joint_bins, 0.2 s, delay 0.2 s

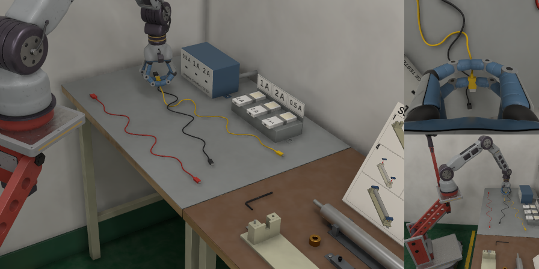R joints 2 56 93 -7 32 -128, 802 -33 53, -4 -6 -100, -67 74 -2, 0, tips 19 -6 130, 18 3 130, -18 14 129, -18 -13 129. Torso joints 527. Base. Camera -879 -1163 1096, 74 42 -52, 51 -86 2

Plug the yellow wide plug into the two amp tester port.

133 129 126 130 132 169 1 128 120 133 128 139 135 128 138 134 128 118 134 128 128 128 128
